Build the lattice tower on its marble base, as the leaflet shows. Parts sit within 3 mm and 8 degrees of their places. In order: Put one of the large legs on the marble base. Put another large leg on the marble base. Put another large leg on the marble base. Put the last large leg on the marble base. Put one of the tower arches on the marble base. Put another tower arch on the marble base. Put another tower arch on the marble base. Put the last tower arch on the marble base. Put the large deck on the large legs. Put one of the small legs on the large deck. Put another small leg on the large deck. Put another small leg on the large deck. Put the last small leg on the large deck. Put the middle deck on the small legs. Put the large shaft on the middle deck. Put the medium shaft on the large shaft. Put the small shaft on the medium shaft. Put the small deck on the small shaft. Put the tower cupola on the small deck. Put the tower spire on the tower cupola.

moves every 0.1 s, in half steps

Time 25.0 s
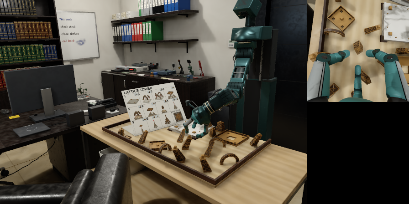C516 R542620522473585545594514532048t500468652i528516652m472516652e606579560

hold
R498508503m501499500
R497512505i499500500
R495516509498500499500t500506498i493496498m508495497
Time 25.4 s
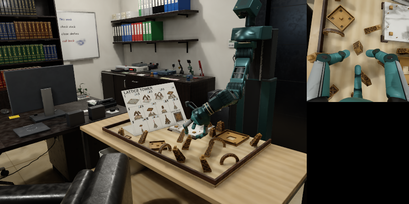C516 R542622523473585545594513532047t500468652i528516652m473516652e606580560

R494522510t500502500i498499500m502499500
R490532513t500505499i494497498m507496498
R488538516t500499502i501501502m498501502
R488542521t500502500i496498500m504498499
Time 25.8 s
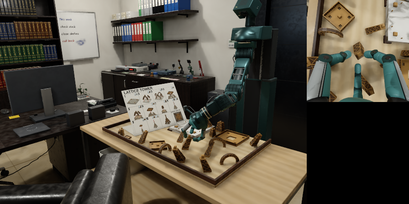C516 R540629526473586544594513532038t500472652i524514651m477513652e606583562

R488542521t500498501i502501501m496502501
R491536515i502501501
R493526512
R495518509
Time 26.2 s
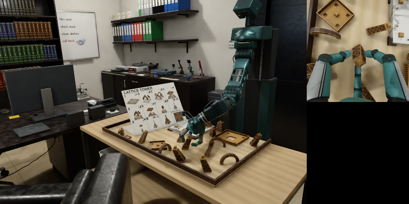C516 R538636529473586544594513532042t500470652i525515653m475515652e605586565

R497512505
R498506503
hold
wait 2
Rt500505500i495497499m503498500
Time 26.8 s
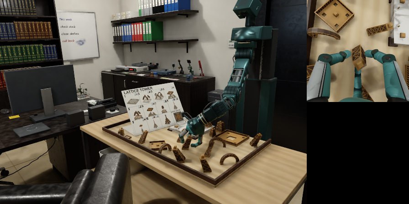C516 R537637530473586544594513532042t500470652i526515653m474515652e605587566

hold
Rt500505500i495497500m503498500
Rt500505500i496498500m503498500
Rt500505500i496498500m503498500
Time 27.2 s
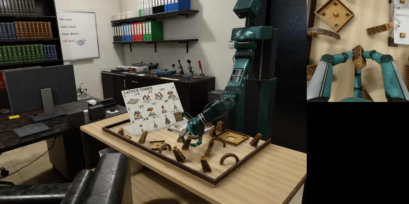C516 R537637530473586544594513532032t500476652i521512652m478513652e605587566

Rt500505500i496498500m503498500
Rt500499500i500500499m501500500
Rt500506497i492495496m507496497
Rt500512494i485491492m514492493
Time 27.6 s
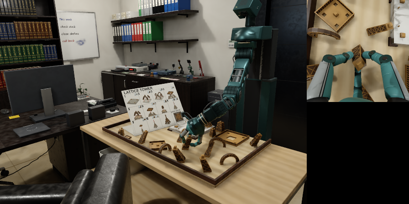C516 R537637530473586544594513532028t500479652i519511652m479512652e605587566

Rt500515493i482490491m517490491
R500498500t500510496i487493494m514492494
R500492500m514492493
R500486500
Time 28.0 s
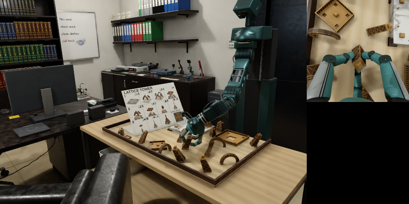C516 R537636530473586544594513532026t500480652i518510651m479512652e605587566

R500480500
R502476501
R500474500t500511496m515491493
R500478500t500512495i488493494m517490492
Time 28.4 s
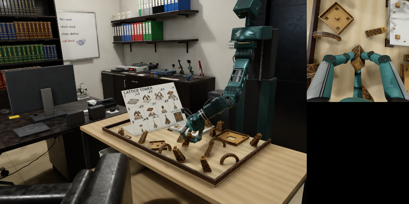C516 R537631530473586544594513532024t500480652i516509651m480512652e605587566

R500484500t500514494i486492493m519489490
R500490500t500515493i485492492m520488489
Ri485492492m520488489
Ri485492492m520488489
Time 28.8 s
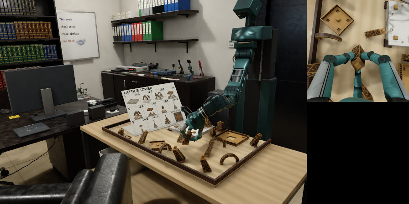C516 R537630530473586544594513532024t500480652i515509651m480512652e605586566

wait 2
R500492500498502499500
R499482502496504500500i485493492m520487489
R493474508487512502500i485493492m520487489
R490472513480522502500i485493492m519487489
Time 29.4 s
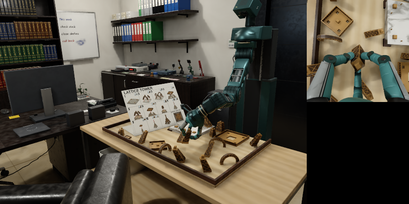C516 R537627530475588541595515527024t500480652i515509651m480512652e604587566

R485474517470532503500i485493492m519487489
R479478520462540505500i485493492m519487489
R478486522456546506500i485493493m519486489
R476490521452550506500t499514493i485493493m519486489
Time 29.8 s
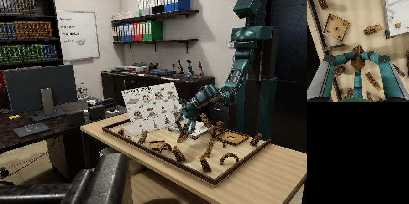C516 R533622534481596522598521494024t500480652i515509651m480512652e600588570

R475494522452552506500t499514493i485493493m519486489
R478496522452552506500t499514493i485493492m519486489
R478498522452554506500t499514493i485493492m519486489
R478500522453554504500t499514493i485494492m519486489
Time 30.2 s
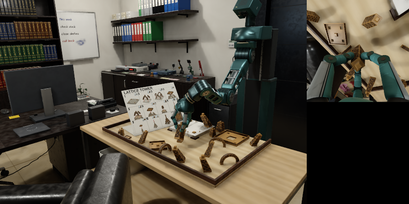C516 R528622537479598494585515450024t500480652i515509651m480512652e597592577

R478500522453554504500t499514493i485494492m519486489
R478502522453554504500t499514493i485494492m519485489
R479502523453556504500t499514493i485494492m519485488
R481502524454556503500t499514493i485494492m519485488
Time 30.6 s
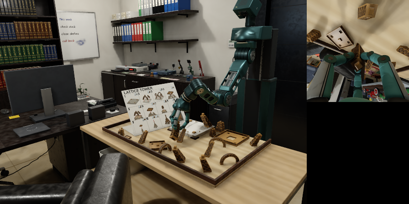C516 R523622542468590470558493419024t500480652i515509651m480512652e596597584

R481502524454556503500t499514493i485494492m519485488
R482502526455556501500t499514493i485494493m519485489
R482502529455556501500t499514493i486494493m519485488
R482502529455558501500t499515493i486494493m519485488
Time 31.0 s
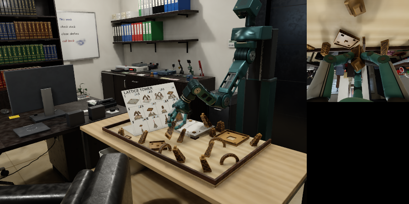C516 R518622547452577458521463409024t500480652i515509651m480512651e597601590

R485502528456558499500t499515493i486494493m519485488
R485498528456558499500t499515493i486495493m519485488
R487496529454556498500t499515493i486495493m519484488
R487498529455556496500t499515493i486495493m519484488
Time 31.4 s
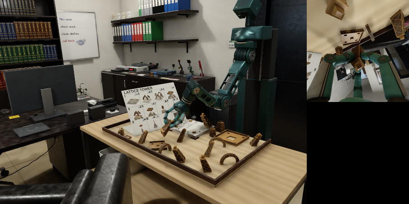C516 R515622553434563459484435426024t500481652i515509651m480512651e598605596

R490496529454556495500t499515493i486495493m519484488
R491496530455556494500t499515493i486495494m520484488
R495496532456558492500t499515493i486495494m520484488
R498496531454558491500t499515493i487495494m520484488
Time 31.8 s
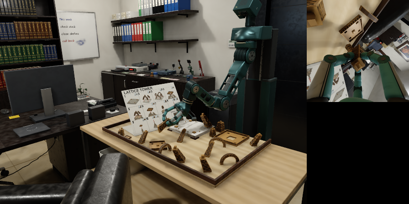C516 R512621560421554471456417464024t500480652i516509651m480512651e599608600

R501498533455556489500t499515493i486495493m520484487
R503498534456556488500t499515493i486495493m520484487
R506496536457558486500t499515492i487495493m520484487
R508496537456558483500t499515493i487495494m520484488
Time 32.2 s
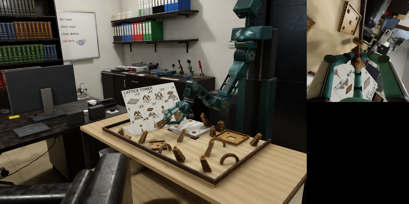C516 R513620568417555488444418514024t500480652i516509651m480512651e600609603

R512496538458556481500t499515493i487496494m519484488
R515496542460556481500t499515493i487496494m519484488
R519494542460556481500t499515493i487496494m519484488
R521492543459558480500t499515493i487496494m519484488
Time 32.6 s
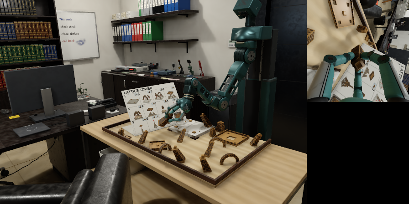C516 R516619577424565503449438560024t500481652i516509651m480512651e600610607

R524492545459558480500t499515493i487496494m519483488
R526492546459556480500t499515493i487496494m519483487
R529494548459556480500t499515493i487496494m519483487
R533496550458556481500t499515493i488496495m519483488
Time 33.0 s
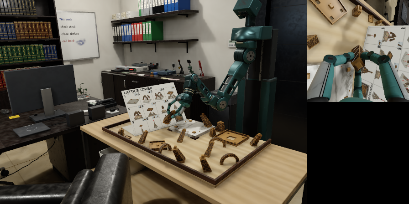C516 R522618587438578510475468592024t500480652i516509651m480512651e600612612

R537500551457556486500t499515493i488496494m519484488
R539504552456554488500t499515493i488496494m518484488
R538508549459550491500t499515493i488497494m518484488
R534514544464544494500t499515493i488497495m519483488
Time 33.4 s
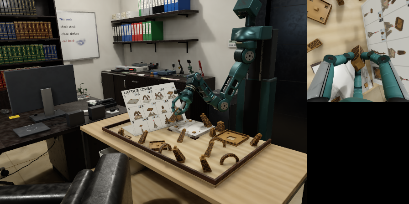C516 R531619597450586505512501599024t500481652i516509651m480512651e608616620

R529524534471534499500t499515493i488497495m519483488
R522530525478524501500t499515493i488497495m518483488
R512528514488514500500t499515493i488497495m518483488
R505522508t499515493i488497495m518483488
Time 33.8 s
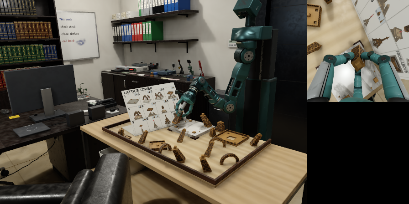C516 R536625603451587500531518593024t500481652i516509651m480512651e619621624

R502514501500502500500t499515493i488497495m518483488
R500504500t499515493i488497495m518483488
Rt499515493i488497495m518483488
Rt499515493i488497495m518483488
Rt499515493i488497495m518483488
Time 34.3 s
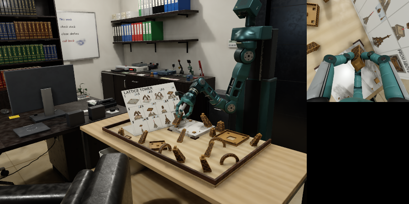C516 R536626603451587500532518593024t500481652i516509651m480512651e620621624

Rt499515493i488497495m518483488
Rt499515493i488498495m518483488
Rt499515493i488498495m518483488
R500500500t499515493i488498495m518483488
R501504498503500502500t499515493i488498495m518483488
R502508497504500505500t499515493i488498496m518482488
R505510496t499515493i488498496m518482488
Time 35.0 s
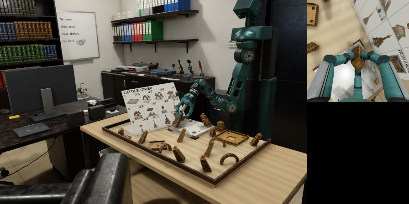C516 R536628603449586502532517593024t500481652i516509652m480512651e622622624

R504512498502500501500t499515493i488498495m518482488
R500510500502500501500t499515493i488498495m518482488
R500510500t499515493i488498495m518482488
R500510500t499515493i488498495m518482488
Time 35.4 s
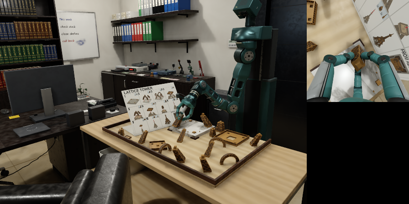C516 R536630603449586503532516593024t500481652i516509652m480512651e624622624

R500508500t499515493i488498495m518482488
R500508500t499515493i488498495m517482488
R500510500t499515493i488499495m517482488
Rt499515493i488499495m518482488
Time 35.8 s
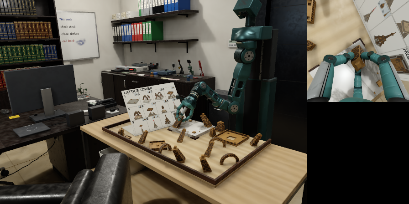C516 R536632603449586503532516593024t500481652i516509652m480512651e625622624

Rt499515493i488499495m518482488
R500500500t499515492i488499495m517482488
Rt499515492i488499495m517482488
Rt499515492i488499495m517482488
Rt499515493i488499495m517482488
Rt499515493i488499495m517482488
Rt499515493i488499495m517482488
Rt499511495i491499497m513486492
Rt500504498i497500499m505495498
Rt500499500i501500500m499500500
Rt500499500i501501500
Rt500498500i502501500m499501500
Rt500498500i502501500m499501500
Rt500494500i506504500m495503500
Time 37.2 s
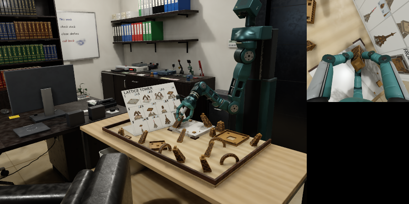C516 R536632603449586503532516593029t500477652i518510652m477513652e625622624

Rt500488500i512507500m489507500
Rt500484500i516509500m486508500
Ri512507501m490506501
Rm496502501
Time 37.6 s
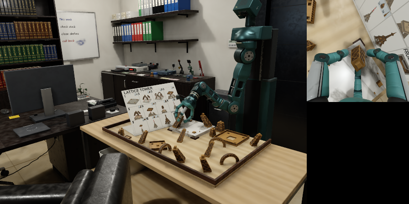C516 R536632603449586503532516593060t500462652i532518652m465520652e625622624

hold
Rt500499501i502501500
R504492500
R510482499
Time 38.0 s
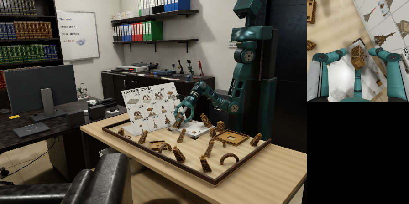C516 R537631603449586503532516593064t500460653i535520653m465520653e625622624

R517466499
R525454497
R533440496
R535432493501498498500
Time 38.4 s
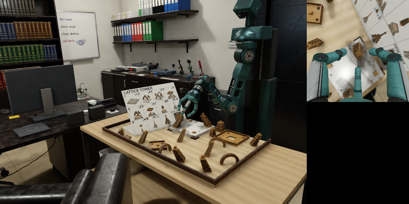C516 R543620602449586503531516594064t500460653i535520652m465520653e623622623

R525436482501494498500
R512446468504488498500
R498458450508480495500
R486466433510472495500
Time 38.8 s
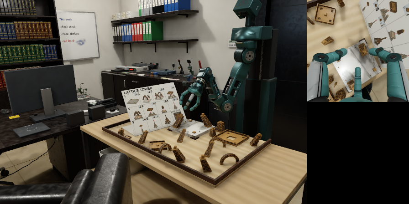C516 R545609594450587500521512597064t500460653i535520652m465520653e612618619

R475474415512464496500
R467480400514458499500
R462486393517458503500
R458492391517458503500
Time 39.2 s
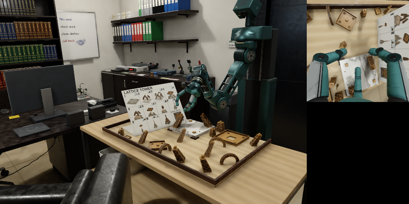C516 R537605572451587496491499600064t500460653i535520652m465520653e599610608

R458498391516458505500
R458502391513460506500
R456506391512464507500
R456508391510466506500
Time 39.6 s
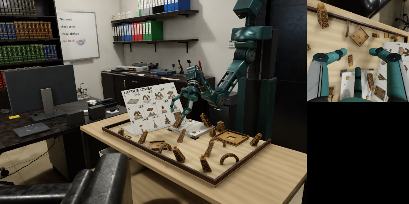C516 R528605548450586492464488592064t500460653i535520652m465520653e592600596

R456510394509466505500
R457510397508468507500
R459510401505470510500
R463510403504470512500
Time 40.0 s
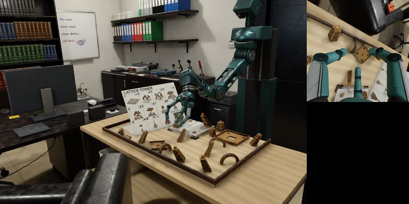C516 R519608525449584485444480580064t500460653i535520652m465520653e586588584

R466512409505470515500
R470514414506470518500
R473520421505470522500
R476522427505468526500
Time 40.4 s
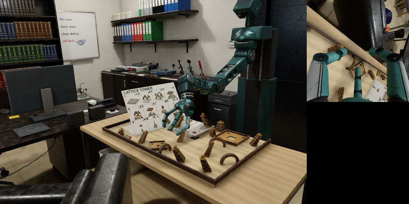C516 R513611507442578477431468565064t500460653i535520652m465520653e584574575

R481526439507466530500
R487530452507468530500
R495538469507472527500
R502538480505478522500
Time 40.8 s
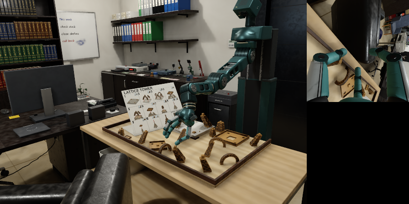C516 R512617497433567467427450546064t500460653i535520652m465520653e584567570

R507532492503486514500
R506520501
R503510502502498501500
hold
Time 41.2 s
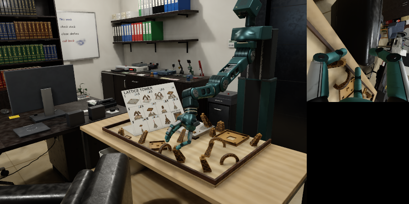C516 R513621496432564465427446542064t500460653i535520652m465520653e586571570

hold
hold
hold
R503504502
R505510503
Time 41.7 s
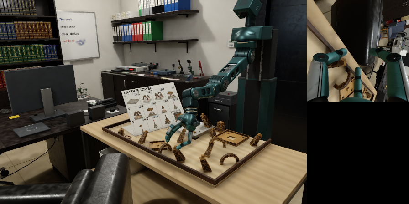C516 R513622497432565465427446542064t500460653i535520652m465520653e586571570

R507516504
R511522504497500501500
R516532508
R518538509
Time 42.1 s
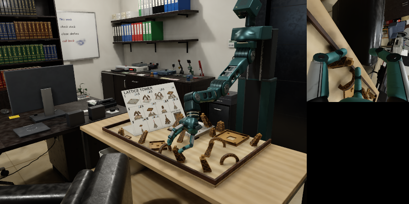C516 R516627498432564464427446542064t500460653i535520652m465520653e589577572

R520540510
R520540510
R516534508
R513524506
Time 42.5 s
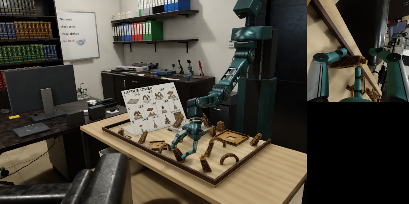C516 R520635500432564464427446542064t500460653i535520652m465520653e592585574

R509518505
R505512503
hold
R502502501
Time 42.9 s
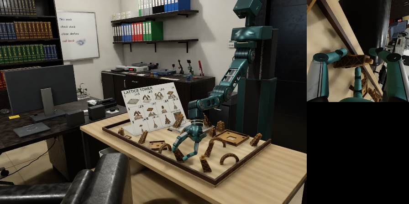C516 R521637500432564464427446542064t500460653i535520652m465520653e593587575

hold
hold
Rt500504500i498499500m503498500
Rt500506500i496497500m505497500
Rt500506500
